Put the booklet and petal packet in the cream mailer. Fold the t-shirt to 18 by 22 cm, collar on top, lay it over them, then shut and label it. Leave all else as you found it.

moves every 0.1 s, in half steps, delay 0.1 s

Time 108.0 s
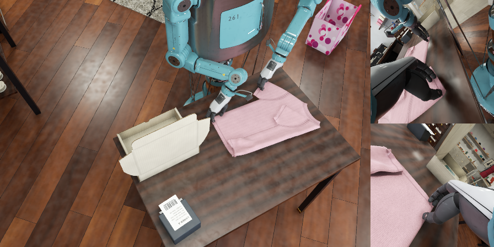C559 R529829459499600499418499443031t515523625i521570625m504570625e487780509 L588830506499600499561501579033t515477624i521429625m504429625e640763583

R500506500t501500500 Lm500499500
hold
Li500499500
Lm500499500
hold
Rm501501500
Rt502499500i501501500 Lt501500500i500498501
Lm501499500
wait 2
R500504500t501503500i500499500m499499500 L502506501t500497500i500502500
R502504501t501512498i499493499m499496499 L503508503t501489498i500508498m499503499
Rt502522494i499486497m500493498 L504506505t502479494i499514496m499507498
R503506503t503531489i499480494m500489497 L504506507t503470489i499520493m500511497
R503504503t502525490i499483494m500490497 L504504505t503475490i499517494m500510497
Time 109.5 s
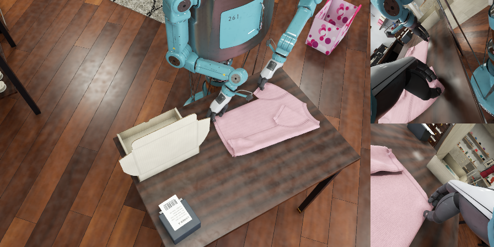C559 R529830459499600499418499443018t516533623i521564624m504567624e487780509 L588830506499600499561502579020t516469623i521436624m504431624e640763584

R505502503t501514494m500493498 L503504503t502485494m500507498
R505504503t502513495i500487496m500495499 L503504503t502486494i500512496m500505499
R503504503t502510496i500488496 L505504505t502485494i500513496m500505500
R503502503t502508497i500489496m500496500 L505506505t502484493i500515495
R505504503t502507498i499490497 L504508505t502483493i499516495m500505499
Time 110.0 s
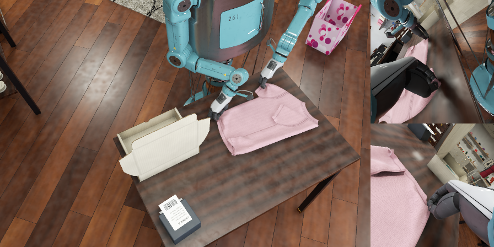C559 R530830459499600499418499443000t516550617i521555622m504556622e488780509 L588830507499600499561502580000t517457620i521442623m504441622e640762584

R505506503t502509496i499488495m500496499 L504508507t502482492i499517494m500506498
R505506503t500485506i500505502m500504503 L506508509
R500500500t500489505i500504501 L501502498500500500500t502480491i500518493m501506499
Rt502499502i499497499m500501501 Li500519493
Rt503516494i499489496m500495498 L499502496t502479490
